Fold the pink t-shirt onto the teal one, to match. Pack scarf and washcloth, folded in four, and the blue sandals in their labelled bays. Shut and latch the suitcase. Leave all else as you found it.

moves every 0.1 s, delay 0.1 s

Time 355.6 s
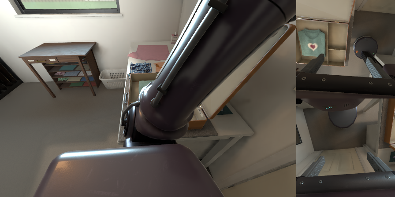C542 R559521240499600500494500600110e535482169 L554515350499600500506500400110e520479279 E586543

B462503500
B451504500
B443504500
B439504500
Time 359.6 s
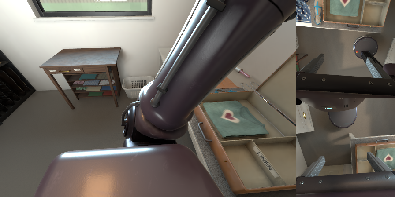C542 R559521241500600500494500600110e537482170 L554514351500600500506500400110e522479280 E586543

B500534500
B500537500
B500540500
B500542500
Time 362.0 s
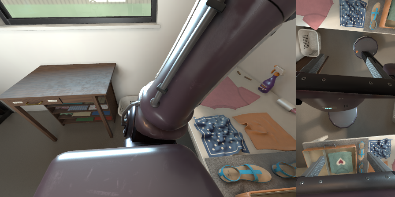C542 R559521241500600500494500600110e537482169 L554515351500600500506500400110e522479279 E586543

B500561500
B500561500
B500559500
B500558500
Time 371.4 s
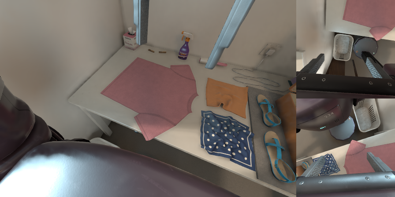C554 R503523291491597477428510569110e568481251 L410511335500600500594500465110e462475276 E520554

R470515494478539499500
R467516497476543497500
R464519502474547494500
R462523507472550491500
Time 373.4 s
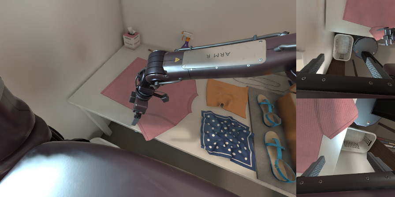C554 R485618314473596493485488402110e564520286 L410511335500600500594500465110e462475276 E520554

R529521493501519484500e495512505
R525516494501515487500e495511504
R520511495502512490500e495511504
R515507496502509492500e497507503
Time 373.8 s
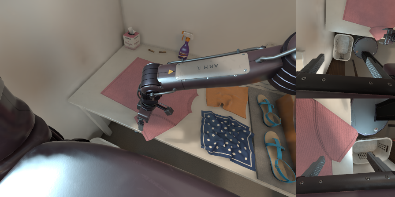C554 R497627312494600498457496410110e563525288 L410511335500600500594500465110e462475276 E520554

R510504496501506495500e496505502
R505502498
R502500499
hold
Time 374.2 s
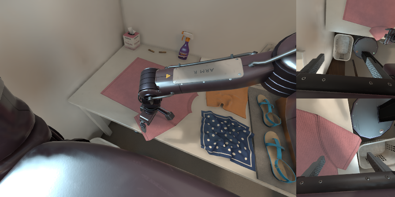C554 R500629311500600500450500414110e563526289 L410511335500600500594500465110e462475276 E520554

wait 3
R500499498
R500498497
hold
R501499499
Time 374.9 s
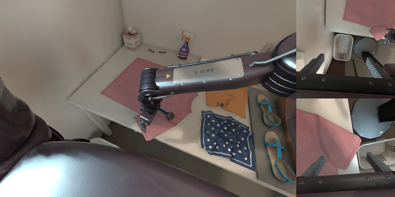C554 R500628310500600500450500413110e563526289 L410511335500600500594500465110e462475276 E520554

hold
hold
L500500498
L498500498
L496501497499499501500
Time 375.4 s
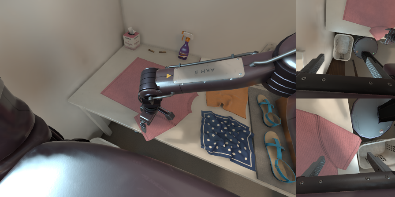C554 R500628311500600500450500413110e563526289 L409511335500600500594500465110e462475276 E520554

L494503496498499501500
L492504496497499501500e500504512
L489505495497498502500e500505515
L487507494496498502500e499505515
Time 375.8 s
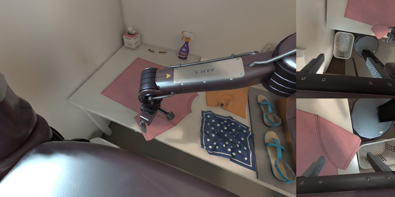C554 R500628311500600500450500413110e563526289 L405513333498600496595501467110e462476280 E520554

L485507493495497502500e499506517
L482507491494497503500e499507518
L480508489494497504500e498508520
L479508487493497504500e498509522
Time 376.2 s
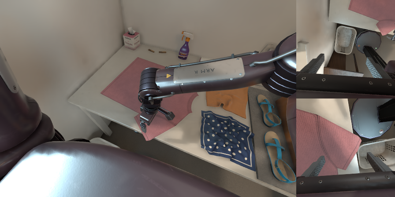C554 R500628310500600500450500413110e563526289 L397517330494599487596502471110e461479286 E520554

L478507485492496504500e498511523
L477506483492496505500e498513524
L477504480491496505500e498515525
L477502478490495506500e498517526
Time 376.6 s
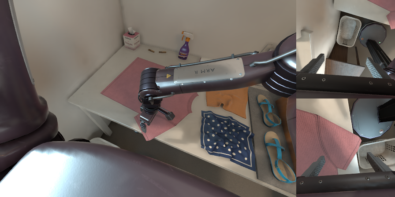C554 R500628310500600500450500413110e563526288 L387520324489596474597505477110e461484296 E520554

L477500476489495507500e497519527
L478496474488495507500e497521528
L480493472487494507500e496523528
L483489471486494508500e496525528
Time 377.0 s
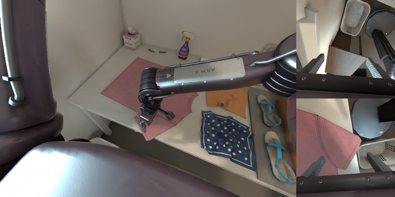C554 R500628310500600500450500413110e563526288 L377519313482588456598511483110e459492307 E520554

L486484470485494509500e496528527
L490478470485494510500e495531527
L495473472484494511500e494534526
L501469474483494511500e494536525
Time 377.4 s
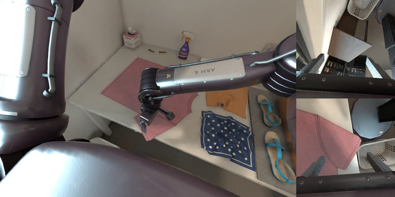C554 R500628310500600500450500413110e563526288 L372508300474570433596525489110e458504318 E520554

L507465478482494511500e493538523
L514460482481493512500e491541521
L521455488480492515500e489543519
L527450497480491520500e486543517
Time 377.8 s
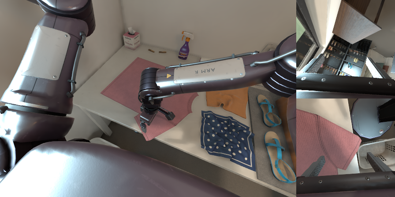C554 R500628310500600500450500413110e563526288 L377492294472546416592538490110e454520326 E520554

L533446507479490525500
L540444518477490530500
L549446531475490534500
L558453544473491537500e479544505
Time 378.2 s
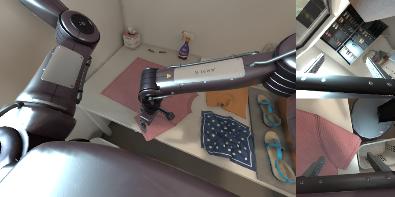C554 R500628310500600500450500413110e563526288 L395469302474503403569570484110e447537331 E520554

L566464556471492538500e477543500
L573477564471492537500e474540499
L573492562473490534500e468535494
L562503543479485527500e459524491
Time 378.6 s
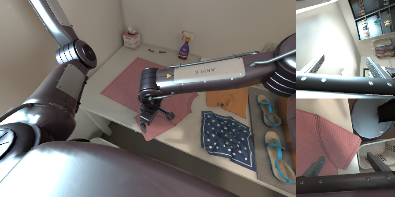C554 R500628310500600500450500413110e563526288 L426459329498454411528585456110e436554330 E520554

L541505513492478516500e450506488
L522504488504475507500e446494486
L512504477510475502500e448487483
L510507478511475501500e451485478
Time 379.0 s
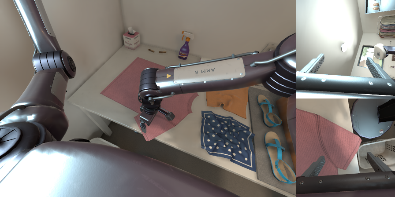C554 R500628310500600500450500413110e564525288 L438461330535455418530588464110e416554325 E520554

L508511483512476501500e451484473
L505515488512477501500e453485470
L501517491511478501500e456485467
L501520496510478502500e460486464
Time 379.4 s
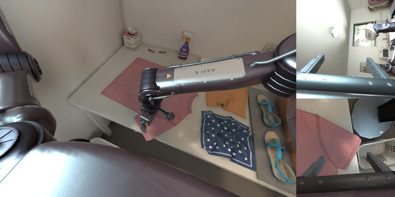C554 R500628310500600500450500413110e564526288 L440469325566470431537593494110e397548313 E520554

L510526513506473507500e464488462
L526536542497467514500e475491470
L534545563489466519500e487493483
L533550570485469521500e494495492
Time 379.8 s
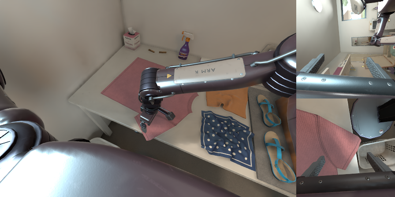C554 R500628311500600500450500413110e564526289 L449484342592482465520598502110e386544302 E520554

L526554569485470521500e497498496
L515559564485471521500
L505563559486472522500
L495566555487473522500
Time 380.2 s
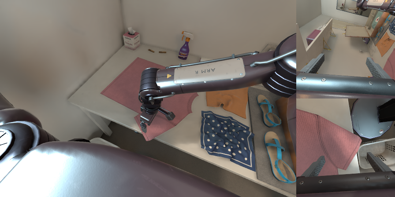C554 R500629310500600500450500413110e564526288 L455510371599511508491598482110e385544300 E520554

L488568550487473523500
L481572544487474524500e502499501
L478576537487477524500e502498502
L481577526486481523500e504497504
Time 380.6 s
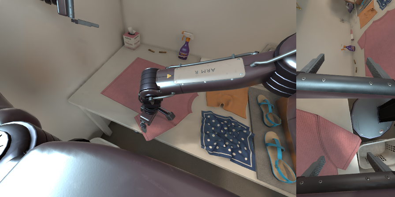C554 R500628310500600500450500413110e564526288 L447542391580548536469584456110e385543300 E520554

L490573515486487519500e506499508
L499566505486492515500e508501511
L502562498486495513500e509499511
L500557495488496513500e508498510
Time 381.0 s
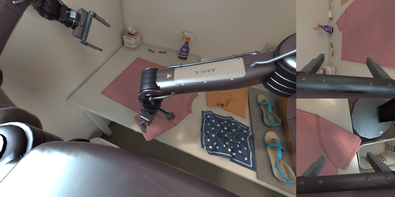C554 R500628310500600500450500413110e564526288 L444573395560573532458563435110e387543302 E520554

L496553492489497513500e508499510
L493550490489497512500e508499510
L491546489490497512500e509498510
L490542488491497512500e507499509
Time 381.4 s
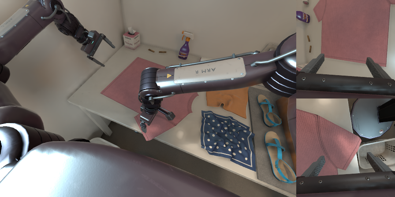C554 R500628310500600500450500413110e564526288 L441596392544587521451543424110e390542306 E520554

L488539487492497511500e508500508
L487536487493497511500e507499507
L485532487494497511500e508497507
L485528487494498510500
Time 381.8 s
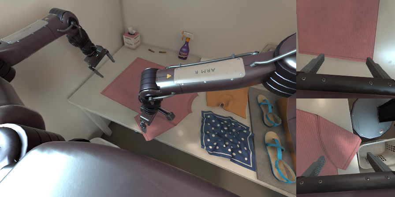C554 R500628310500600500450500413110e564526288 L435613387527595513449526418110e392541308 E520554

L485525487495498510500
L485522488495498509500e506499506
L485519488495498508500e506497506
L486515490497499508500e505498505
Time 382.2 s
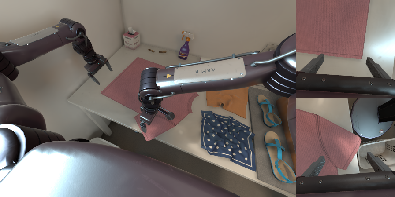C554 R500628310500600500450500413110e564526288 L427624381513599505449511415110e393541309 E520554

L487514490497499507500e505499505
L489512491497499506500e505500505
L490509492498499505500e506498505
L491507493498499505500
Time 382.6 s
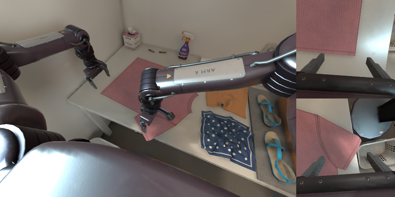C554 R500628310500600500450500413110e564526288 L422629379505600502449504414110e394541310 E520554

L493504495499499504500
L495503495499500503500
L497502496
hold
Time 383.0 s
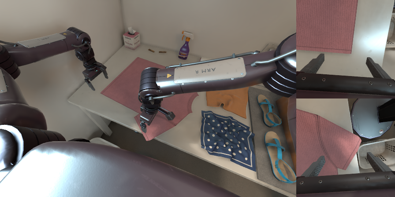C554 R500628310500600500450500413110e564525288 L420631377500600500450500414110e395540311 E520554

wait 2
L501499498
R501500498500500500487 L501499498500499500487
R500506498 L501503499
R499513498501500500464 L502509501500500500464
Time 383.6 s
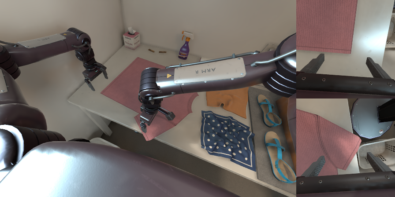C554 R500629310500600500450500413108e563526289 L420632377500600500450500413110e395541311 E520554

R498520499 L504516502
R499525499500500500460 L504520502501500501460
R499527499500500500474 L503523501501500501460
R499528498500500500484 L503523500500500500462
